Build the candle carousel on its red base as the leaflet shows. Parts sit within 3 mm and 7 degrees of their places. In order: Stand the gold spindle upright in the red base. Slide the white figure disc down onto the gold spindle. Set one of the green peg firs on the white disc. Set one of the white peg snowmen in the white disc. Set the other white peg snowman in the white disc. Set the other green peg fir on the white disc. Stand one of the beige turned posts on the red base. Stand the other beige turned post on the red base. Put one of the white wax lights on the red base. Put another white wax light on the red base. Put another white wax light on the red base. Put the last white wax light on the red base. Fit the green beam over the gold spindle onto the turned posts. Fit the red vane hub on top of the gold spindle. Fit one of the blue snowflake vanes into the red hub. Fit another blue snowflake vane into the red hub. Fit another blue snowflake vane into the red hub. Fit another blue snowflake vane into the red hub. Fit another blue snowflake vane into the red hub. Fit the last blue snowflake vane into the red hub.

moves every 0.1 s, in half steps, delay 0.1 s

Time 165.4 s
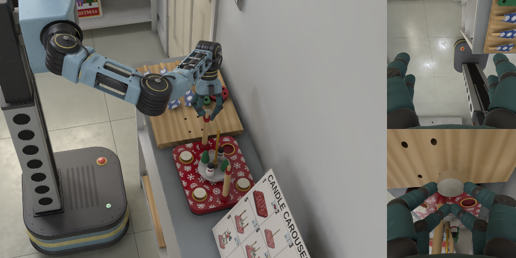C549 R527845562504593463599501515033t519474630i519524631m481504631r481493631e482778521 L471788682500600500523500403112t519566631i519434631m481434631r481566631e410752723

R554492406500540497500
R541500399500540497500
R530516400502536499500e498500487
R522530410500530500500
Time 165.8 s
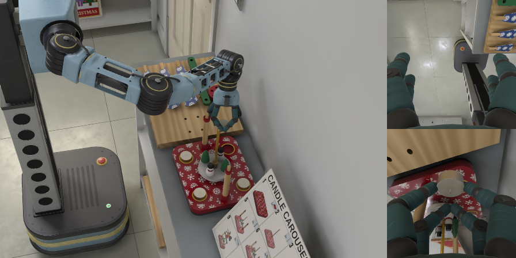C549 R538844549496593464600501492033t519474630i519524631m481504631r481493631e481778520 L471788682500600500523500403112t519566631i519434631m481434631r481566631e410752723

R513536435499522498500
R505536464
R501526484499506498500
hold
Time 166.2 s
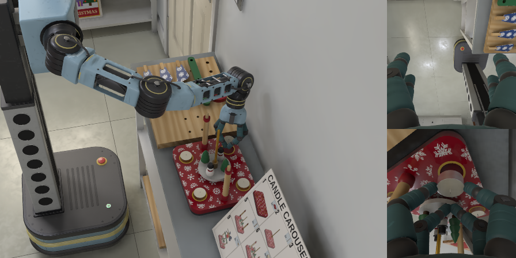C549 R541849537491593465597501478033t519474630i519524631m481504631r481493631e481779519 L471788681500600500523500403112t519566631i519434631m481434631r481566631e410752723

hold
hold
hold
R496500498502500499500
R496504498504500499500
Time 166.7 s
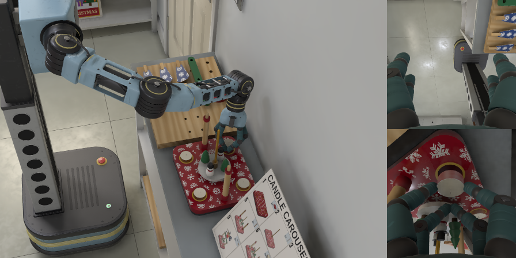C549 R541851536491593464597500477033t519474630i519524631m481504631r481493631e481780520 L471788682500600500523500403112t519566631i519434631m481434631r481566631e410752723

R496508498
R496510498
R497510500
R497510500
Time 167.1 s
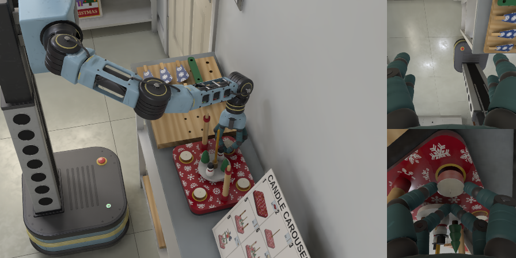C549 R541852536491594466597501477033t519474630i519524631m481504631r481493631e480780519 L471788681500600500523500403112t519566631i519434631m481434631r481566631e410752723

R497510500
R497510500
R497508500
hold
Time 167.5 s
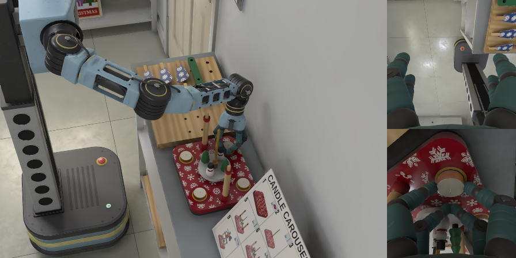C549 R541854536491594466597501477033t519474630i519524631m481504631r481493631e480781519 L471788682500600500523500403112t519566631i519434631m481434631r481566631e410752723

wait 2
Rt500506499i500491497m500490495r500510495
Rt500502500i500497500m500497499r500503499
Rt500499500i500501500m500501500r500499500
Rt500497500i500503500m500503500r500497500
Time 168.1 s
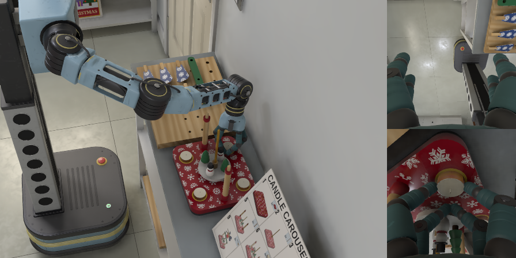C549 R541855536491594466597501477034t519474631i519524631m481505631r481492631e480782520 L471788682500600500523500403112t519566631i519434631m481434631r481566631e410752723

Rt500495500i500505500m500505500r500495500
Rt500487500i500512500m500523500r500477500
Rt500492500i500508500m500525500
Rt500498500i500503500
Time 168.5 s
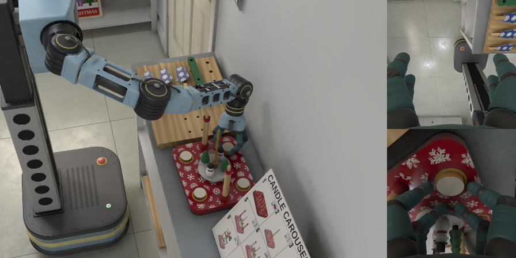C549 R541855536491594466597501477051t519465631i519532631m481517632r481480632e480782520 L471788682500600500523500403112t519566631i519434631m481434631r481566631e410752723

Rt500505500i500499500
hold
hold
hold
